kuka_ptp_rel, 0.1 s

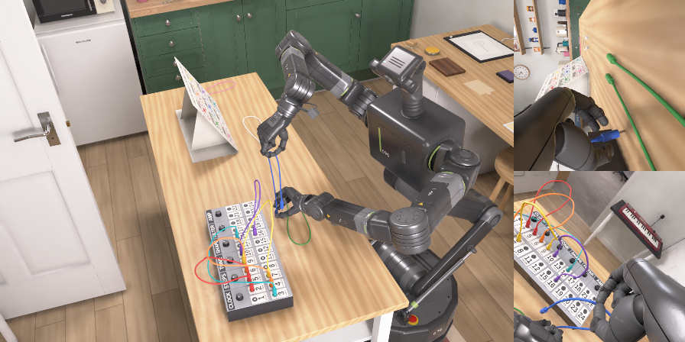R joints 148 31 -109 101 97 -76 68, 512 -98 289, 0 0 -100, 100 -2 0, 0, tips 17 40 107, 19 51 108, 7 45 63, -10 43 56, -22 42 51. L joints 104 24 -109 103 90 -9 -58, 499 -112 41, 61 -46 -65, 52 85 -11, 24, tips 15 -27 124, 24 -67 125, 6 -67 125, -9 -40 66, -21 -39 60. Torso joints 177. Base. Camera 1099 955 1213, -35 -70 -63, -87 49 -6

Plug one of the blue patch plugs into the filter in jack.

L: PTP_REL {A1 -0.13, A2 -0.01, A3 0.07, A4 -0.10, A5 0.22, A6 -0.04, A7 -0.33}
L: GRIP(24.2)
